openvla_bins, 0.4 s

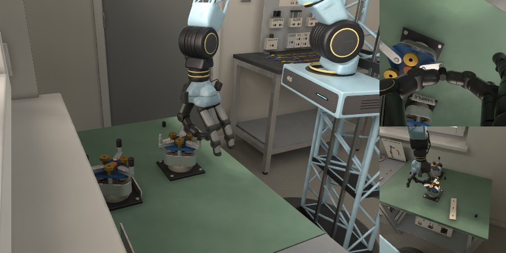R 28 31 1017, 2 93 38, 71 25 -65, 8, tips 0 -17 157, 30 94 176, 0 15 159, -30 95 176. Base. Camera 562, 2 -92 -40

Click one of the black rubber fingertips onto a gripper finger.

128 128 128 128 128 128 8 128 115 135 128 128 128 128 147 140 128 128 128 128 128 128
